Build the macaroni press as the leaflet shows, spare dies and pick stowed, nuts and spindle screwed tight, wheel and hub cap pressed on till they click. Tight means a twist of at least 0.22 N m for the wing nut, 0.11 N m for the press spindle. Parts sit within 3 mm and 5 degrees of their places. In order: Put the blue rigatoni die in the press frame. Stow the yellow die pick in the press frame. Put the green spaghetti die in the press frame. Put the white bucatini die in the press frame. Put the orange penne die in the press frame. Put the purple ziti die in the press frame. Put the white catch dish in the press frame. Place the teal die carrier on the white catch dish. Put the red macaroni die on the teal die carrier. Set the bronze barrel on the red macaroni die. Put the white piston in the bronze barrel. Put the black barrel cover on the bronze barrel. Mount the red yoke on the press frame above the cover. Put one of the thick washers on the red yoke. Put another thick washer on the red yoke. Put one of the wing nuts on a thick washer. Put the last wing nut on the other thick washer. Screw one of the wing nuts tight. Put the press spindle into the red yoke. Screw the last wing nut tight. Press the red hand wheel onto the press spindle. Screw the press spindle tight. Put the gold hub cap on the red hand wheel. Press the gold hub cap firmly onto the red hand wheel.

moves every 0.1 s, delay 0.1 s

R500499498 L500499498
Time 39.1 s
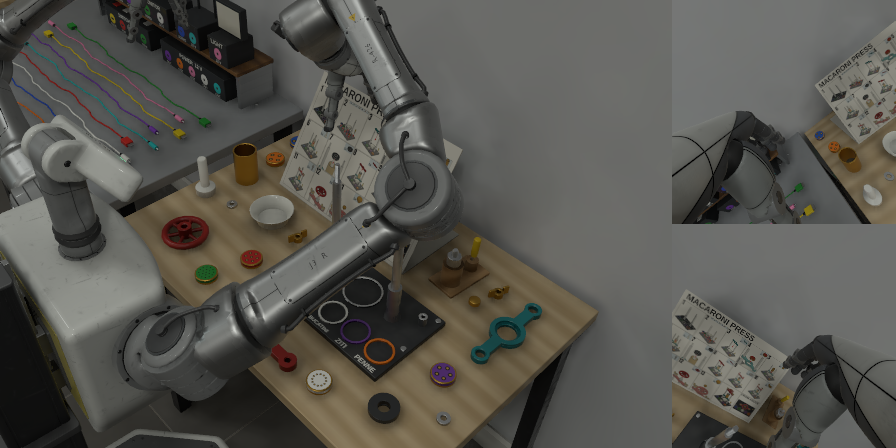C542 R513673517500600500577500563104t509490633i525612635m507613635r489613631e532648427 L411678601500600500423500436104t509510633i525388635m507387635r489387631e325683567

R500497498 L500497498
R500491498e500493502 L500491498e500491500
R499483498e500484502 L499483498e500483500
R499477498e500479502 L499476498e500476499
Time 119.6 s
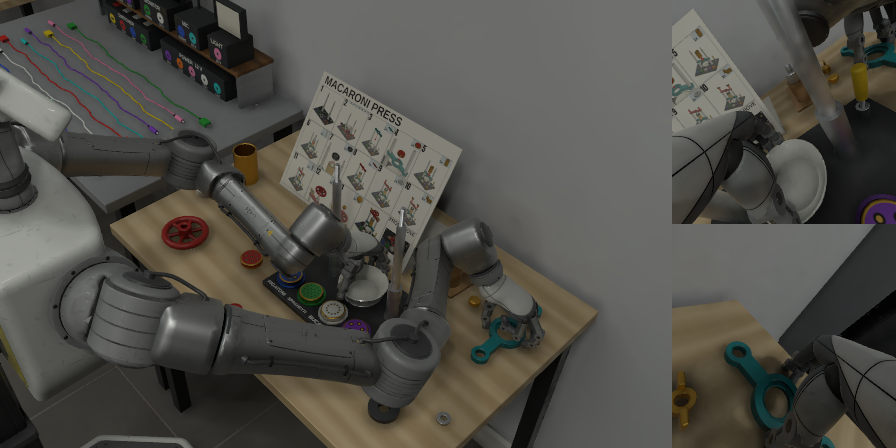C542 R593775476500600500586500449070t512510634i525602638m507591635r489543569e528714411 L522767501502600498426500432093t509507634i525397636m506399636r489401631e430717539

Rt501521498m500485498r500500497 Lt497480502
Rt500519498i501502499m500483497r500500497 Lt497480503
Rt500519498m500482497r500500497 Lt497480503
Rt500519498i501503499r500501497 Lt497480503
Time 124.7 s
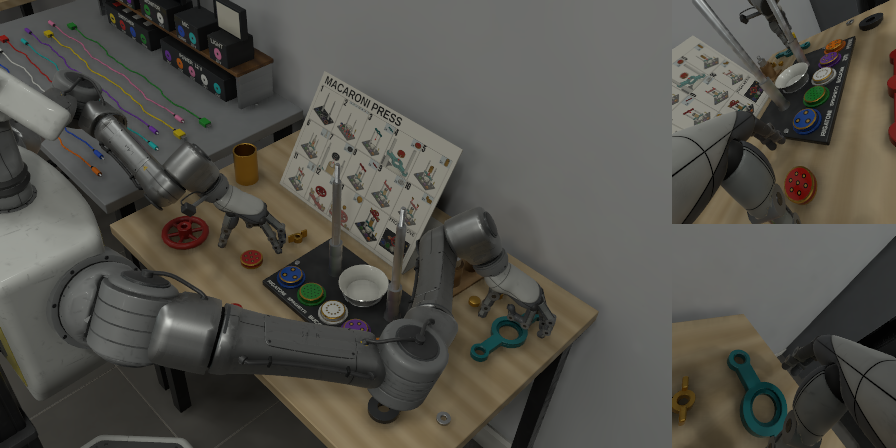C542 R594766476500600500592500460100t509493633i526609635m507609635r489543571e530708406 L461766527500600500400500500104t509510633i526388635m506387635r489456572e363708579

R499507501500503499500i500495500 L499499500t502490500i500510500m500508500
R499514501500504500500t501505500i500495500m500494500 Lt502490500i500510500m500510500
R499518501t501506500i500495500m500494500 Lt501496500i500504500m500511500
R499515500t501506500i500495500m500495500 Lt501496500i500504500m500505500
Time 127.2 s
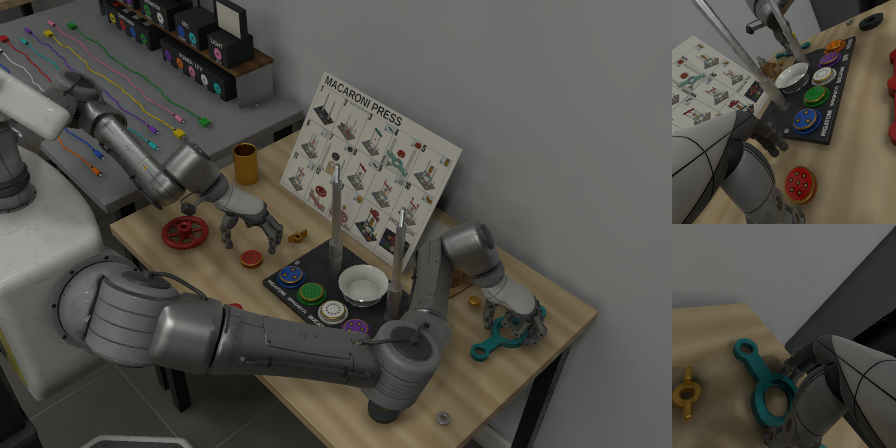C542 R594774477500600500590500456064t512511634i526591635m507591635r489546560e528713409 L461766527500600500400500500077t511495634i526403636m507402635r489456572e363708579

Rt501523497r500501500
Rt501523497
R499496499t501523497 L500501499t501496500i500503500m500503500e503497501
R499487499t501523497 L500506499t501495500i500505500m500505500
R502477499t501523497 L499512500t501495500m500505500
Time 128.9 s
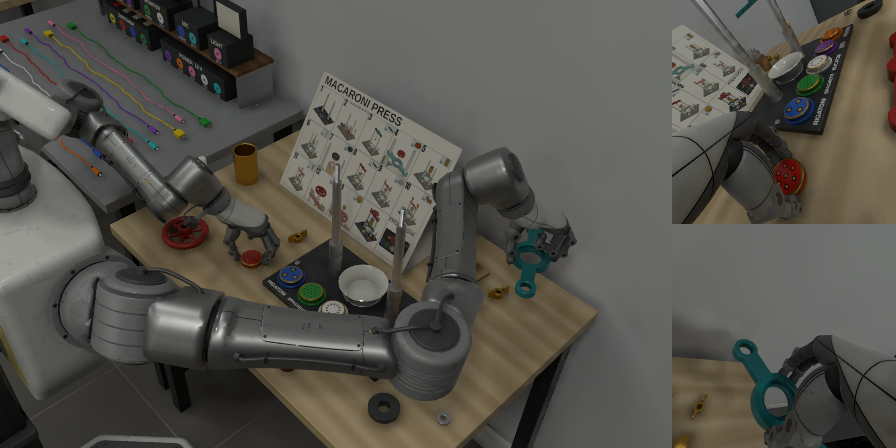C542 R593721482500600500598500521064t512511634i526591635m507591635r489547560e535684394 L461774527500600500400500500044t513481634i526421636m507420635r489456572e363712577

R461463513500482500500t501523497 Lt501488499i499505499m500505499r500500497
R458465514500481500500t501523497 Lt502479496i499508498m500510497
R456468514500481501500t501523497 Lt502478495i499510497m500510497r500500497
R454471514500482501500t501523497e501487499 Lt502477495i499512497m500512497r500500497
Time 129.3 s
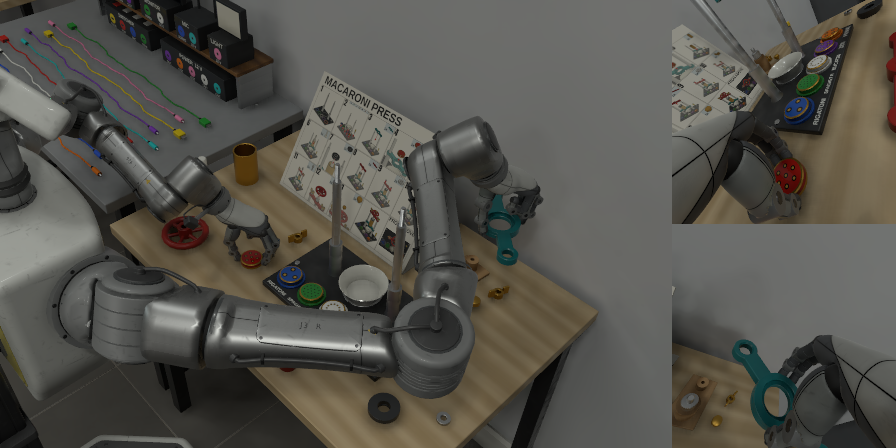C542 R576707488501600500588499547064t512511634i526591635m507591635r489547560e535679390 L461774527500600500400500500041t514479634i526422635m507421635r489456569e362712577

R453473513500482501500t501523497e500486501 Lt502478496r500500497
R451474513500482501500t501523497 Lt502478495r500500497
R450477513500482501500t501523497 Lt502478495r500499497
R449480513500482501500t501523497 Lt502478495r500499497
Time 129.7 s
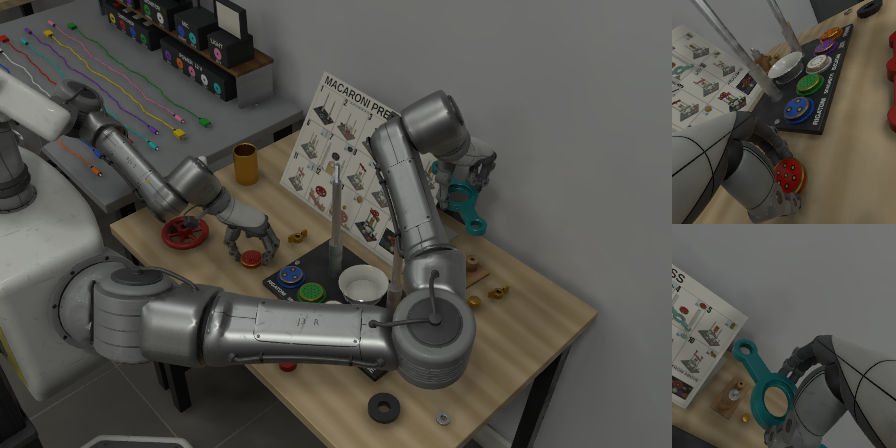C542 R556697494501600500572500569064t512511634i526591635m507591635r489547560e535673390 L461774527500600500400500500041t514479634i526422635m507421635r489456565e363713577

R447483512500481501500t501523497 Lt502478495r500499497
R447487511500481501500t501523497 Lt502478495r500499497
R447491510500482501500t501523497 Lt502478495
R452495509500483501500t501523497 Lt502478495r500499498
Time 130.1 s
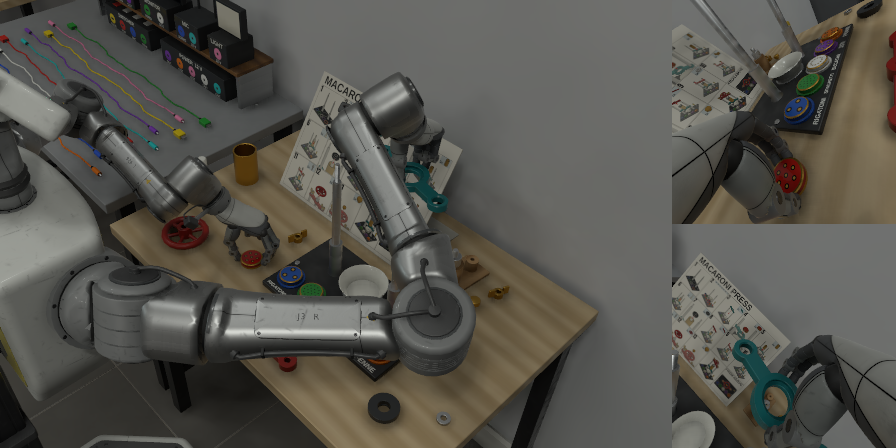C542 R533692499501600500550500587064t512511634i526591635m507591635r489547560e535672394 L461774527500600500400500500041t514479634i526422635m507421635r489455561e363713577

R460502507500485501500t501523497 Lt502478495r500499499
R472508504500490502500t501523497 Lt502478495
R486512502t501523497 Lt502478495
R496510500500499501500t501523497e500504500 Lt502478495
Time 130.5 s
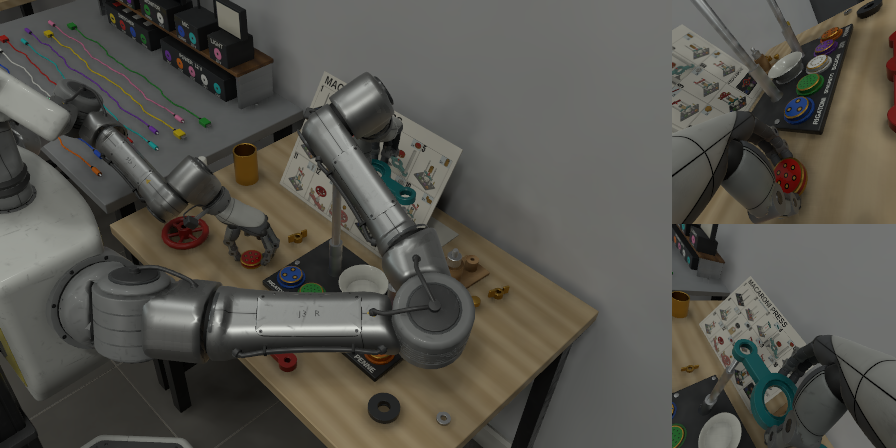C542 R521695501500600500536500593064t512511634i526591635m507591635r489547560e535674396 L461774527500600500400500500041t514479634i526422635m507421635r489454560e363713577

Rt501523497 Lt502478495
R499499499t501523497 Lt502478495
Rt501523497 Lt502478495
Rt501523497 Lt502478495
R499501500501500500500t501523497 Lt502478495
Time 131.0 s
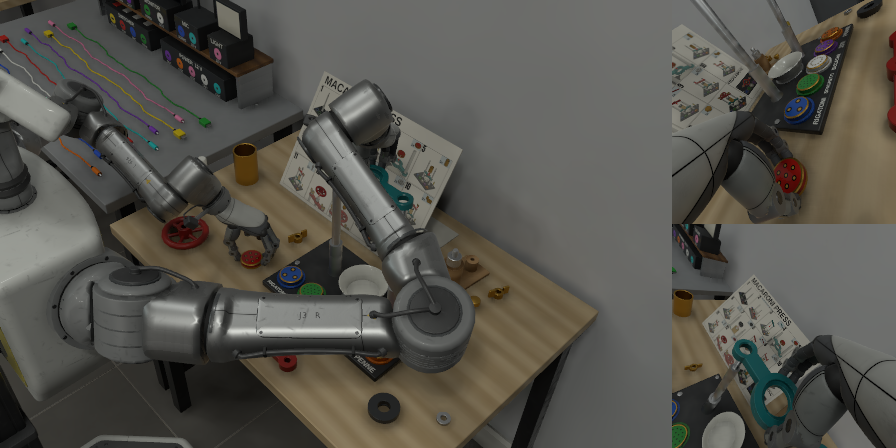C542 R521697501500600500536500593064t512511634i526591635m507591635r489547560e535674395 L461774527500600500400500500041t514479634i526422635m507421635r489454560e363713577

R500506499t501523497 Lt502478495
R501514499501500501500t501523497 Lt502478495
R500523499t501523497 Lt502478495
R499528499t501523497 Lt502478495
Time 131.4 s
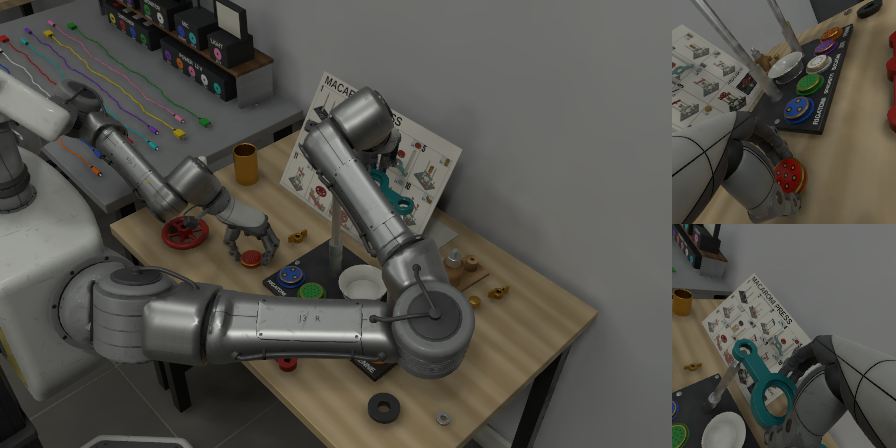C542 R522702501499600501536499593064t512511634i526591635m507591635r489547560e535678393 L461774527500600500400500500041t514479634i526422635m507421635r489454560e363713577

R498527500t501523497 Lt502478495
R498529500t501523497 Lt502478495
R499540499t501523497 Lt502478495
R499549499t501523497 Lt502478495
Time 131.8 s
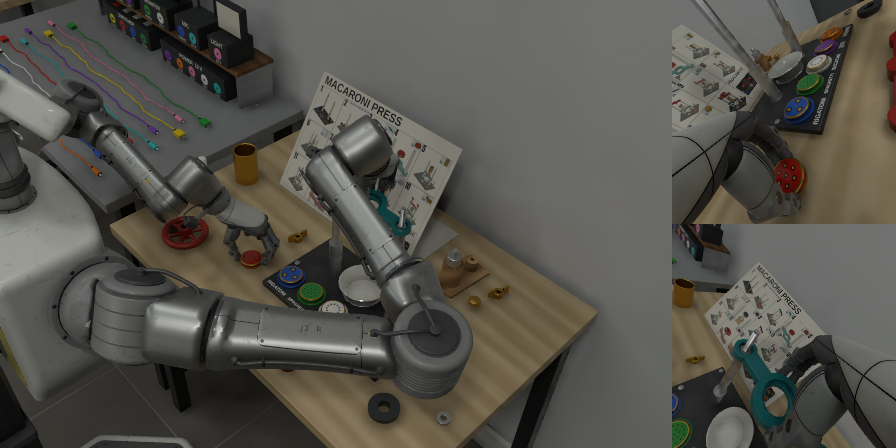C542 R522715501499600501536499593064t512511634i526591635m507591635r489547560e534687392 L461774527500600500400500500041t514479634i526422635m507421635r489454560e363713577

R499554500t501523497 Lt502478495
R499552500t501523497 Lt502478495
R498547499t501523497 Lt502478495i498511498
R499538499t501523497 Lt502478495
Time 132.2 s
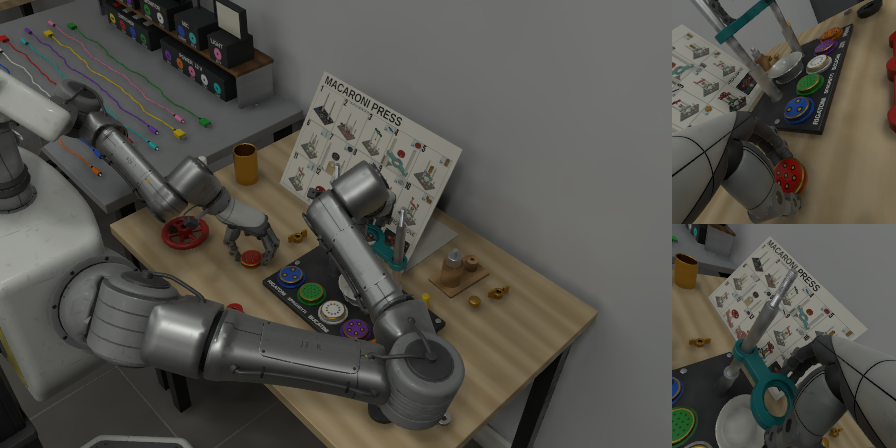C542 R522739501499600501536500593064t512511634i526591635m507591635r489547560e532702390 L461774527500600500400500500041t514479634i526422635m507421635r489454560e363713577

R499525500t501523497 Lt502478495
R499512500t501523497 Lt502478495
Rt501523497 Lt502478495
Rt501523497 Lt502478495
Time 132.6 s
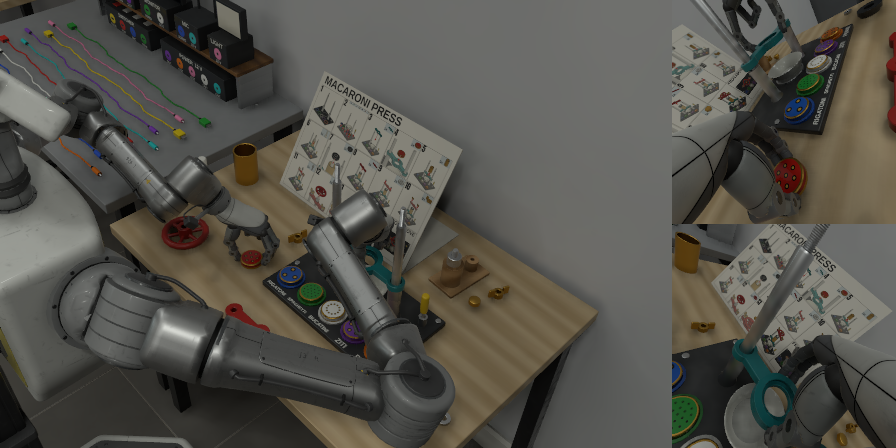C542 R522749501499600501536500593064t512511634i526591635m507591635r489547560e530707389 L461774527500600500400500500041t514479634i526422635m507421635r489454560e363713577

Rt501523497 Lt502478495
Rt501523497 Lt502478495
R499499500t500513499i499493500m500494499 Lt502478495
R499498499t500501500i500499500m500499500 Lt502478495
Rt500499500i500501500m500501500 Lt502478495
Lt502478495
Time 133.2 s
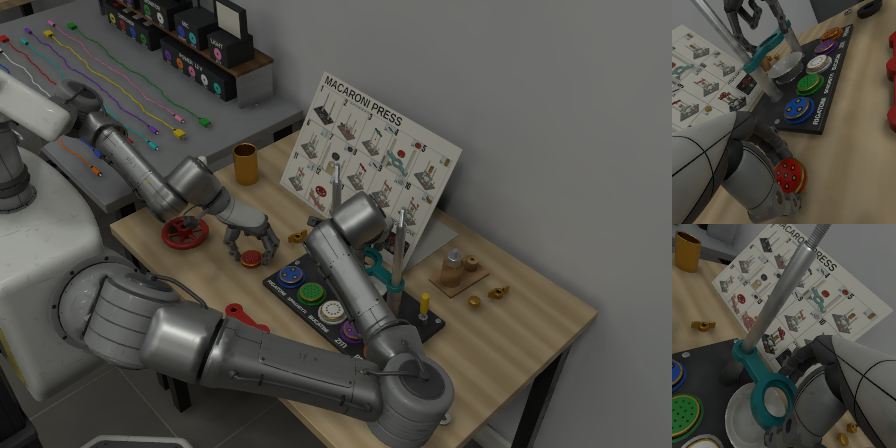C542 R522749501499600501536499593067t512509634i526592635m507592635r489547560e530707389 L461774527500600500400500500041t514479634i526422635m507421635r489454560e363713577

R499494500t500499500i500501500m500501500 Lt502478495
R499486500i500501500m500501500 Lt502478495
R495478499500498500500t499496500i500505500m500504500e504485502 Lt502478495
R488471496500496500500t499493500i500507500m500508500r500498505e505479501 Lt502478495
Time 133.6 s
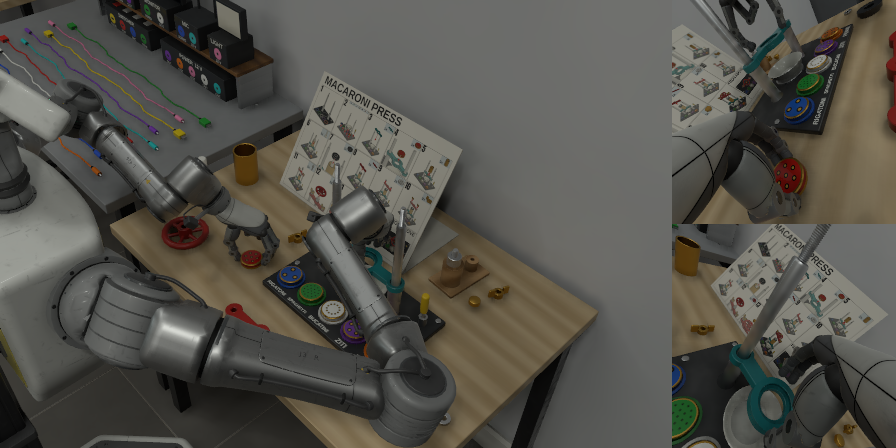C542 R521744501499600501535499594070t512508634i526594635m507593635r489547560e531703389 L461774527500600500400500500041t514479634i526422635m507421635r489454560e363713577

R484470492500493500500t499492500i499507500m500508500r500497507 L499496500t502478495
R483479486500489500500t499495500r500497507 L499488499t502478495
R487489479500486500500r500499506 L502478495500501500500t502478495
R492497473499484500500 L506472487t502478495
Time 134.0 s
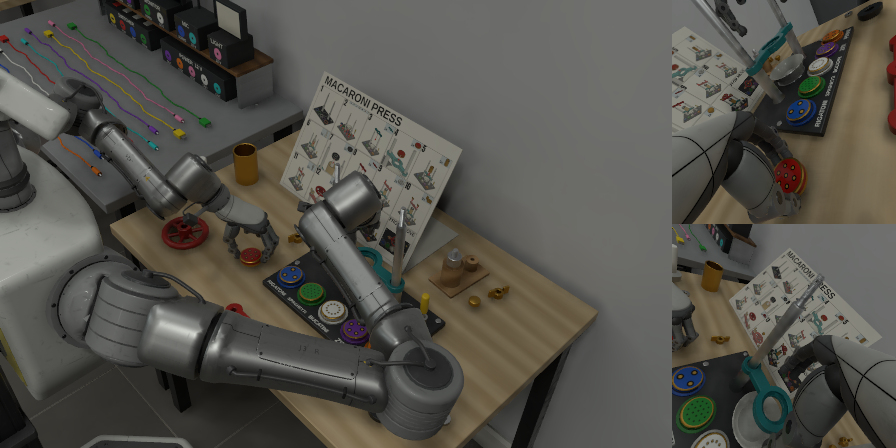C542 R515735495500600501520499598085t510500634i525601635m507601635r489543568e532695384 L461770526500600500400500500041t514479634i526422635m507421636r489454560e364710578

R497501469499483500500r500500503 L512469476t502478495
R501505466500482500500 L519469467t502478495
R503508465500481501500 L524471463501499500500t502478495e552495492
R505509465500481501500 L528474462501497500500t502478495e557495488
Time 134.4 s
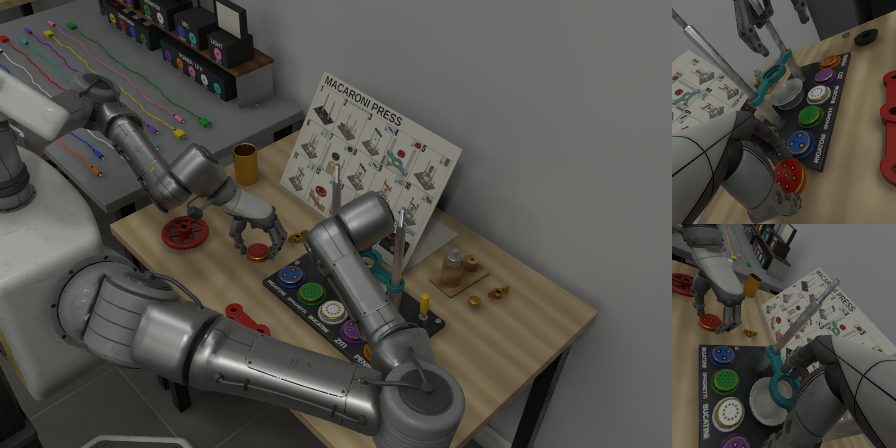C542 R515737481500600501494499600085t510500634i525601635m507601635r489543571e529687368 L469757514500600500400500500041t514479634i526422635m507421636r489454560e380707576

R507510466500481500500 L532475464500494500500t502478495e558494484
R509511465499481500500 L535476468500492500500t502478495
R509511466499481500500 L539477473500489500500t502478495
R509510467499481500500 L543478478500487500500t502478495
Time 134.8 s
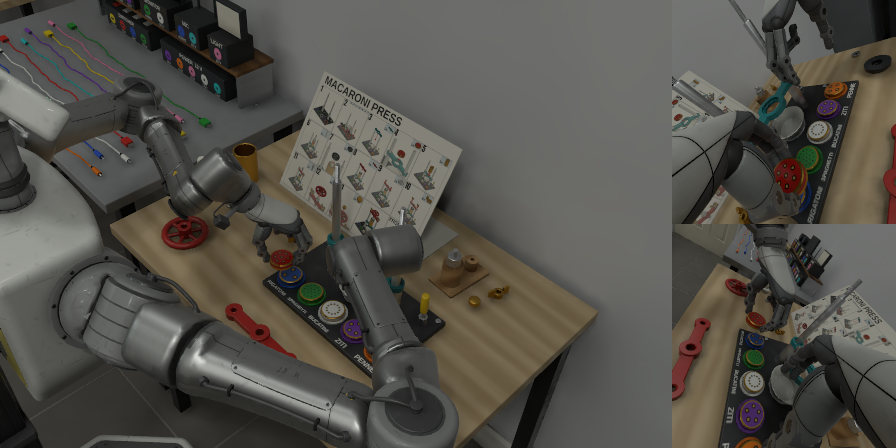C542 R518741467500600501466499594085t510500634i525601635m507601635r489543571e524678357 L484748500499600500401499488041t514479634i526422635m507421636r489454560e405705567

R510510467499482500500 L546479485500485499500t502478495
R510510467499482500500 L547481493500483499500t502478495
R509510468499481500500 L548484501500482499500t502478495e537489472
R509509469500481500500 L549488509500482499500t502478495e532487474
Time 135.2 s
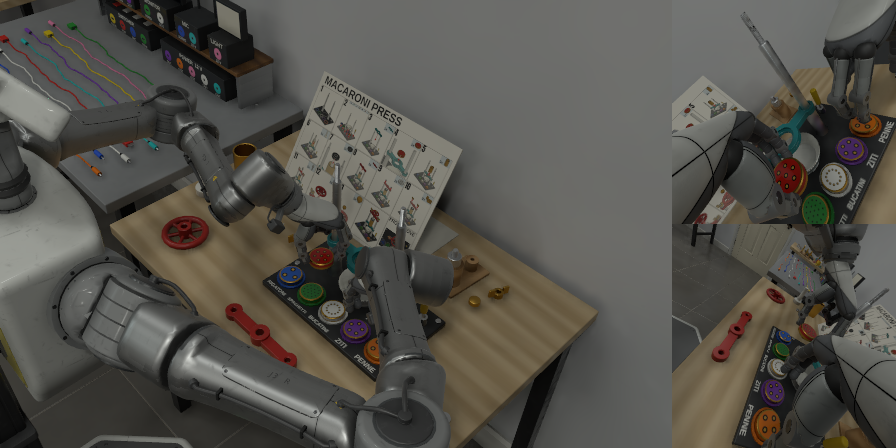C542 R523746452500600501441500581085t510500634i525601635m507601635r489543571e521675351 L505740495499600500407499464041t514479634i526422635m507421636r489454560e424700554

R509510469499481500500 L544494513501485499500t502478495
R508510470499481500500 L533502514501489499500t502478495
R507511472499481500500 L520508511500494498500t502478495
R507513473499481500500 L508512507500497498500t502478495
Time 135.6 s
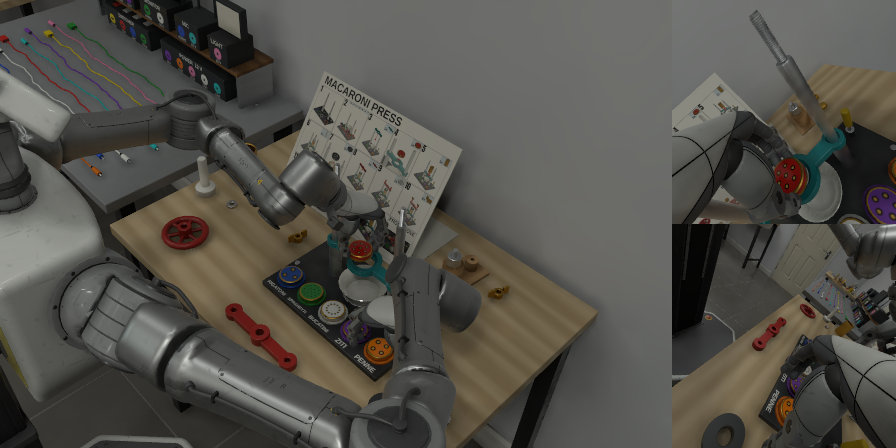C542 R527751440500600501421499561085t510500634i525601635m507601635r489543571e520675349 L521741500499600500414499449041t514479634i526422635m507421636r489454560e432699546

R505519476499483500500 L501511504t502478495
R503527482499487500500 L498505501t502478495
R502530488498491500500 L498501500t502478495
R501523495 Lt502478495
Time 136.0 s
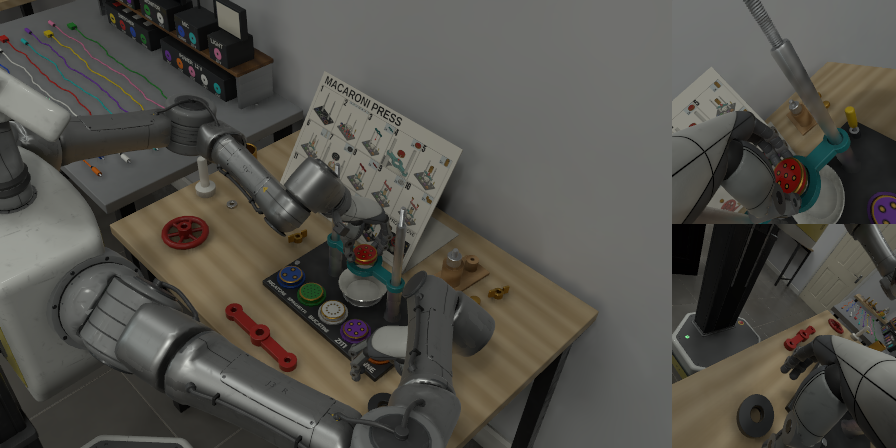C542 R529761432499600501410499544085t510500634i525601635m507601635r489543571e520680350 L521744500500600500415500448041t514479634i526422635m507421636r489454560e432701546

R499514499 Lt502478495
R498506500500500499500 L498498501t502478495
Lt502478495
Lt502478495
